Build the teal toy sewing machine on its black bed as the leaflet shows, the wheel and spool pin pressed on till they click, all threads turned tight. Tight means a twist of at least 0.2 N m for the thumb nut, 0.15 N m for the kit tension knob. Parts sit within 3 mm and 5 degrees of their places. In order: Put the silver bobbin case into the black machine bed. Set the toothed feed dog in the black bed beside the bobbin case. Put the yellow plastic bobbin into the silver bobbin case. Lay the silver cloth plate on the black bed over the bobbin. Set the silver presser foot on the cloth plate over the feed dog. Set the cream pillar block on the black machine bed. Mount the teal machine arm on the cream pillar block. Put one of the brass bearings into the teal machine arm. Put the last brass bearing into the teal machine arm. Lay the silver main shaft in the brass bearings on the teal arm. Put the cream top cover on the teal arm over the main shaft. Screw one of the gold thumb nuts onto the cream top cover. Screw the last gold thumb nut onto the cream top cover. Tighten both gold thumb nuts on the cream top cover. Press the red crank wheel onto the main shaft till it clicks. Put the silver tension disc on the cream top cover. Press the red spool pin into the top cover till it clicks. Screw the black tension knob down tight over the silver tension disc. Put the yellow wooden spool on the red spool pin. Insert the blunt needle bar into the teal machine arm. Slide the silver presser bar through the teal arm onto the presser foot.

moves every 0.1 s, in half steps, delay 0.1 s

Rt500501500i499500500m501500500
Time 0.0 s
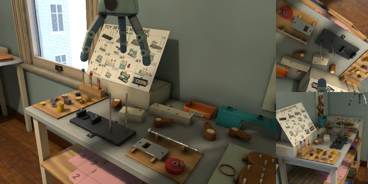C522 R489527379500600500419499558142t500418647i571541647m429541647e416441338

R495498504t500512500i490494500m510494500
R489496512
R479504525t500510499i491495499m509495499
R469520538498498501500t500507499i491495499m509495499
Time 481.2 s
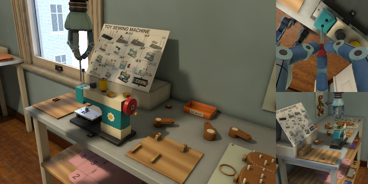C522 R450543441498600500586501448010t500487646i511506646m488506646e391444390

hold
Ri488494493m513492492
hold
R502502499
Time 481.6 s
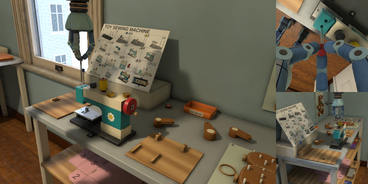C522 R450543441498600500586501448010t500487646i511506646m488506646e391444390

R500504497
R499508498
R499510498
R500510500
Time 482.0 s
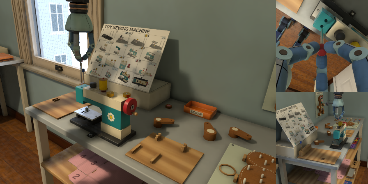C522 R450545441498600500586501448010t500487646i511506646m488506646e391444390

R500506500
hold
R500500500
hold
R500502500
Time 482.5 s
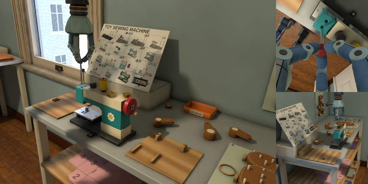C522 R450546441498600500586501448010t500487646i511506646m488506646e391444390

R500512500
R500522500
R500518500
hold
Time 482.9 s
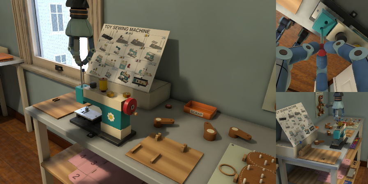C522 R450549441498600500585502448010t500487646i511506646m488506646e392445391

hold
hold
R503514500
R504530502
R503536503
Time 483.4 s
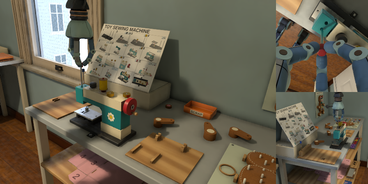C522 R450551441498600500585501448010t500487646i511506646m488506646e394446392

R501538502
R500538500
R500540500
R500536500
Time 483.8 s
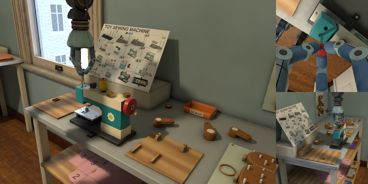C522 R450561441498600500585501448010t500487646i511506646m488506646e397448395

R500530500
R500518500
Ri489494494
hold
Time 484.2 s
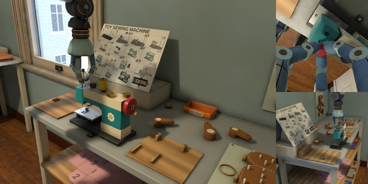C522 R450565441498600500585501448010t500487646i511506646m488506646e399449397

hold
R500508500500500497500
R500516500500500494500
R500520500
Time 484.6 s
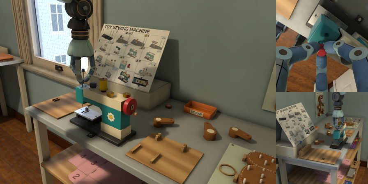C522 R450566441500600500586500448010t500487646i511506646m488506646e399449397

R500520500499500496500
hold
R500504500
hold
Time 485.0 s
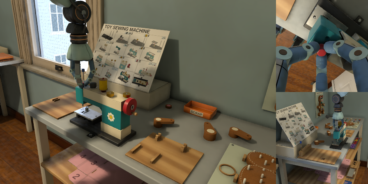C522 R450569441502600499586498448010t500487646i511506646m488506646e399450398

hold
Rt500507497i492495496m510495495
Rt500502499i497498499m504498498
Rt500499500i501501500m499500500
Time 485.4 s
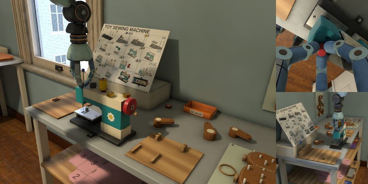C522 R450569441502600499586498448010t500487646i511506646m488506646e399450398

Rt500497500i502502500m497501500
Ri502502500m498501500
hold
Rt500499500m499501500
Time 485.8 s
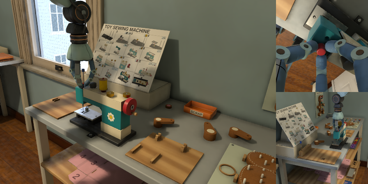C522 R450569441502600499586498448016t500484646i513508647m486507646e399450398

Ri502501500
Rt500499500m499502500
R500492500t500499500i502501500
R500482500
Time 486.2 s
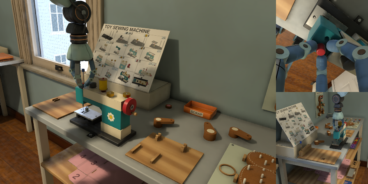C522 R450568441502600499586498448019t500483646i515509647m485509646e399449397

R500478500t500499501
R500478500
R500484500
hold
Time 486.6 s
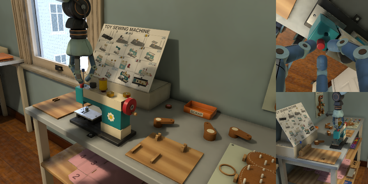C522 R450564441502600499586498448020t500482647i516509647m484509646e397448396

hold
hold
R497494515500494500500t500498500i502501500m498501500
R493490535500488500500
R486496561498482501500
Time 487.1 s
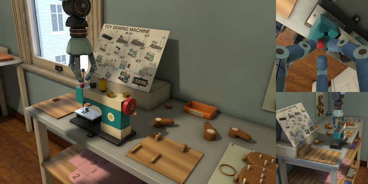C522 R449563444502600499588498452023t500480647i517510647m483510646e397448397

R482506584500476503500
R478510597500474503500
R476510599500472500500
R476510599500472500500
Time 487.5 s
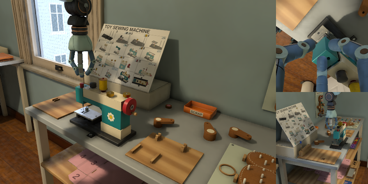C522 R446564461501600499594499467025t500480647i518510647m483510646e399454407

R478508597501472502500
R476510599501472502500
R478510597501474502500
R477510600501472502500
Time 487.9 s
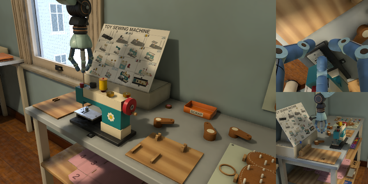C522 R440566482501600498599499488025t500480647i518510647m483510646e400463420

R476510599500472500500
R476510599500474500500
R478510597501474502500
R478510595501474502500
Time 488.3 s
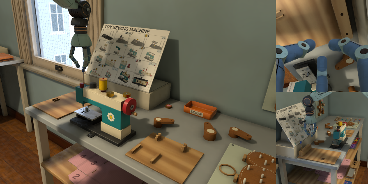C522 R435568504500600498600500508025t500480647i518510647m483510646e401477433

R480512588500476500500
R487518558502482499500
R493522532502488499500
R499514511
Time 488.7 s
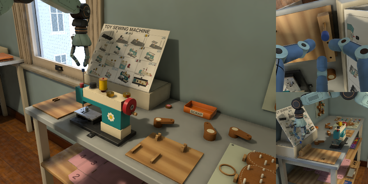C522 R431572520500600498597500524025t500480647i518510647m483510646e400491443

R501506504
hold
R500500500
R499502498
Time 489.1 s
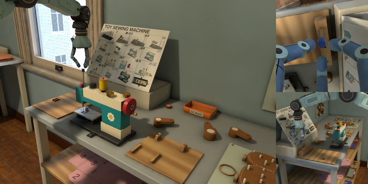C522 R432573521500600498597500525025t500480647i518510647m483510646e400491443

R500510500
R498520501
R500522500
R500520500
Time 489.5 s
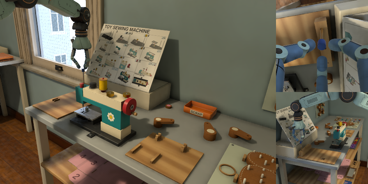C522 R431576521500600498597500525025t500480647i518510647m483510646e400492444

hold
R500504500
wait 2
Rt500506500i495498500m504498500
hold
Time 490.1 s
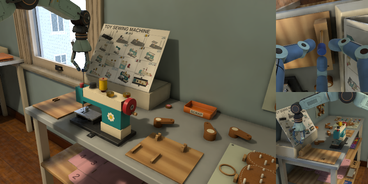C522 R431578521501600498597500525024t500480647i518510647m483510646e400493444

Rt500506500i495497500m504498500
Rt500504500i495497500m504497500
Rm504497500
Rt500504498i495497497m505497498
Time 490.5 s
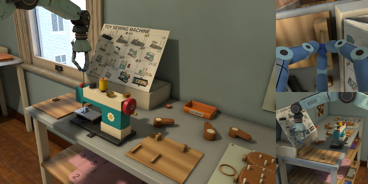C522 R431578521501600498597500525013t500487647i512507647m487508647e400493444

Rt500508495i490494493m509495494
Rt500510494i488493492m512494492
Rt500510495m512493493
Rm512493493
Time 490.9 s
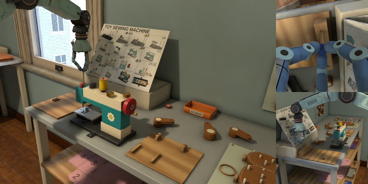C522 R431578521501600498597500525010t500488646i511506646m488507646e400493444

R500494500i488493493
R500486500
R500474500
R500460500
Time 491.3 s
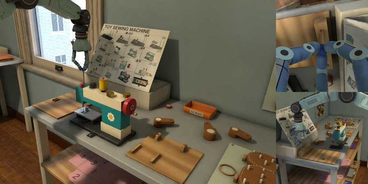C522 R431576521500600498597500525010t500488646i511506646m488507646e400492443

R500456500
R500456500
R499468498
R500486500
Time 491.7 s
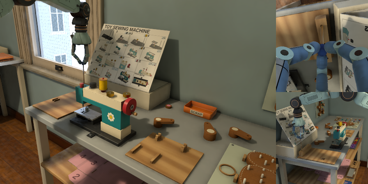C522 R431566521501600498597500525010t500488646i511506646m488507646e399489442

R500498500
hold
hold
R502480493500504500500
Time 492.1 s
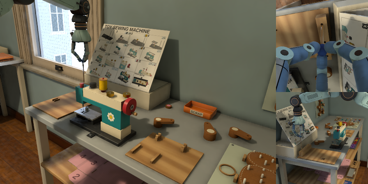C522 R431566521500600498597500525010t500488646i511506646m488507646e399489442

R504460481501508502500
R512452453501510502500
R522458424500512500500
R526464407500514500500
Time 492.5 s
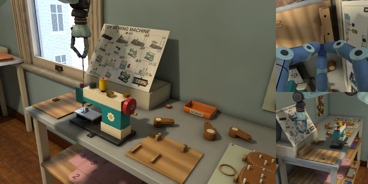C522 R434557511500600499598500518010t500488646i511506646m488507646e399477434

R525468403498514501500
R525468403498514501500
R526468404500514500500
R527468401500516500500
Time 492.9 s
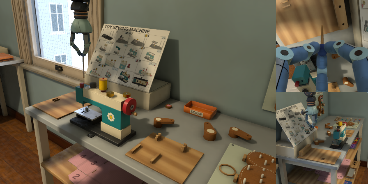C522 R440550490500600499600500507010t500488646i511506646m488507646e399461418

R525468403498516501500
R526468404498514501500
R528468403500514500500
R526468404499516498500
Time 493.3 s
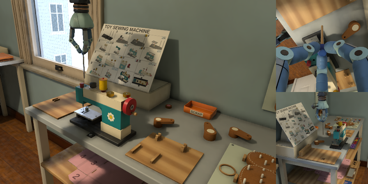C522 R446543469499600500600501496010t500488646i511506646m488507646e396451404

R525468403499516498500
R525472406498514501500
R524480414498514501500
R516504445499512498500
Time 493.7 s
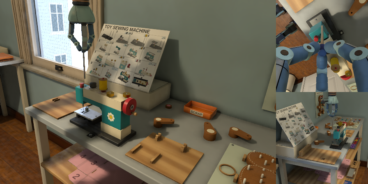C522 R451537448499600501599501484010t500488646i511506646m488507646e392445392

R506526474499508498500
R502522493
R502508499
hold
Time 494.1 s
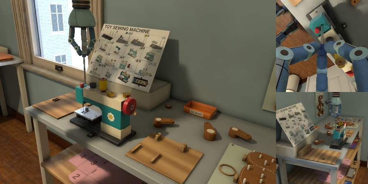C522 R452541445500600500598500481010t500488646i511506646m488507646e392445391

hold
R501504502
R501510502
R501514502
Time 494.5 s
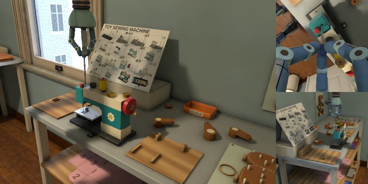C522 R452542445500600500598500481010t500488646i511506646m488507646e392445392

R500512500
R500508500
hold
hold
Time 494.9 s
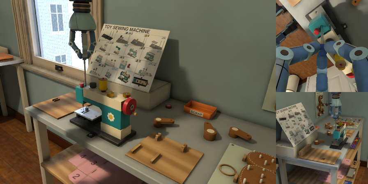C522 R452544445500600500598500481010t500488646i511506646m488507646e393445392

hold
R500508500
R500514500
R500510500
hold
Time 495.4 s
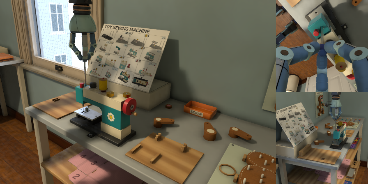C522 R452546445500600500598500481010t500488646i511506646m488507646e393446393

hold
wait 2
R500518503
R501536504
R503546503
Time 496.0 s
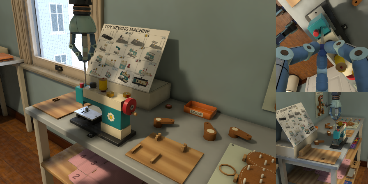C522 R452548445500600500598500481010t500488646i511506646m488507646e395447394

R501544502
R500544500
R500546500
R500544500
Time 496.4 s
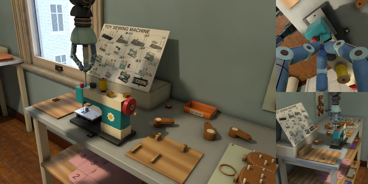C522 R452558445500600500598500481010t500488646i511506646m488507646e398449397

R500536500
R500522500
hold
hold
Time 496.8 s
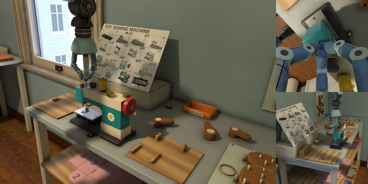C522 R452564445500600500598500481010t500488646i511506646m488507646e400450399

hold
R500502497504500499500
R499506496507500499500
R500510497
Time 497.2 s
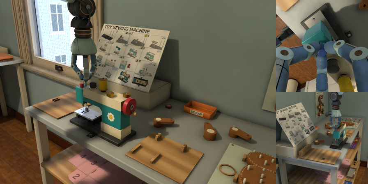C522 R452565445500600502598500481010t500488646i511506646m488507646e399450398

R502514499
Ri489493493m513493492
hold
hold
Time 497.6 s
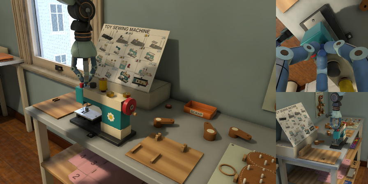C522 R452567445500600503598500481010t500488646i511506646m488507646e400450398

R497506500502500499500
R497514500
hold
hold
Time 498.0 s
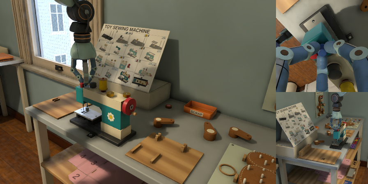C522 R452568445501600504598500481010t500488646i511506646m488507645e400451399

hold
Rt500507496i491495495m509495495
Rt500503499i497498499m503498499
Rt500499500i501500500m499500500
Rt500497500i503502500m497501500
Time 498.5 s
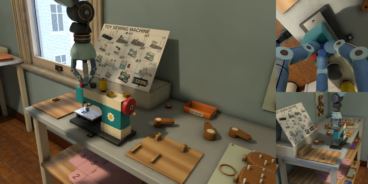C522 R452568445501600504598500481012t500487647i512507646m487507646e400450398

Rt500497500m497502500
hold
Rt500497500i501501500m500501500
Ri501501500m500500501
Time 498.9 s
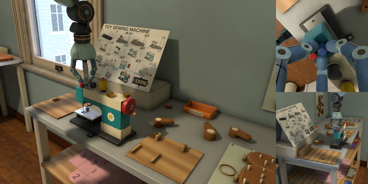C522 R452568445501600504598500481017t500484646i514508646m485509646e400450398

Ri501501500
R500492500t500499500m499500500
R502482499
R502478499
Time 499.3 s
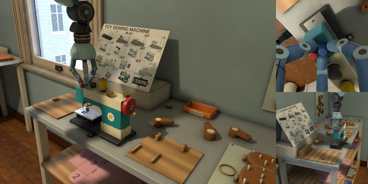C522 R452567445501600504598500481020t500482646i515509646m485509647e400450398

R500478500
R498486501i501500500
R500494500
hold
